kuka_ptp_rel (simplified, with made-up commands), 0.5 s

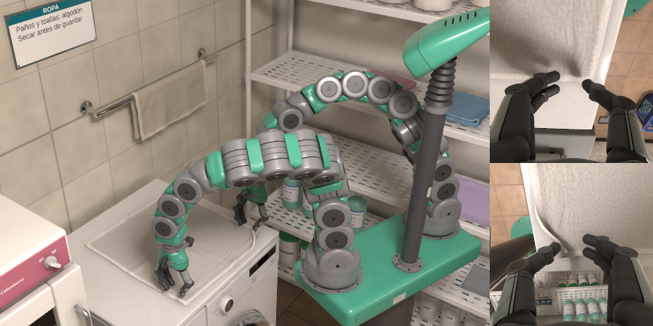R joints -72 10 16 22 -26 17 47, 343 311 894, -3 18 -98, 93 36 4, 33, tips 0 -25 145, 12 25 146, -12 25 146. L joints 57 5 21 28 -49 19 -19, 216 642 892, 0 0 -100, -94 -35 0, 33, tips 0 25 145, 12 -25 146, -12 -26 146. Camera -899 1138 2051, 71 -46 -53, -55 -84 0

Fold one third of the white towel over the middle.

R: PTP_REL {A1 -6.20, A2 -0.16, A3 3.14, A4 -1.84, A5 -5.40, A6 3.18, A7 -33.94}
R: GRIP(31.8)
R: SET_thumb({thumb_x 0.0, thumb_y -4.3, thumb_z 2.1})
R: SET_index({index_x 0.0, index_y 1.9, index_z 1.6})
R: SET_middle({middle_x 0.0, middle_y 1.9, middle_z 1.6})
L: PTP_REL {A1 -4.00, A2 -1.37, A3 5.37, A4 -0.56, A5 -8.59, A6 3.12, A7 -32.41}
L: GRIP(31.4)
L: SET_thumb({thumb_x 0.0, thumb_y 4.3, thumb_z 2.1})
L: SET_index({index_x 0.0, index_y -2.1, index_z 1.6})
L: SET_middle({middle_x 0.0, middle_y -1.1, middle_z 1.6})
